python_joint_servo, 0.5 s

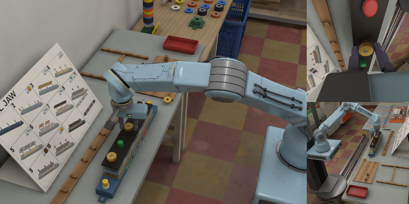R joints -43 52 -50 80 19 78 44, 633 168 110, 0 0 -100, -98 -20 0, 34. Torso joints 505. Base. Camera 238 988 1003, 25 -71 -66, -94 -33 0
arm.servo_j([-0.752, 0.915, -0.872, 1.399, 0.336, 1.369, 0.764])
arm.gripper.move(0.034)
torso.move(0.505)
base.move(0.000, 0.000, 0.000)

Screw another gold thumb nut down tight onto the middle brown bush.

arm.servo_j([-0.641, 0.802, -0.569, 1.432, 0.123, 1.229, -0.114])
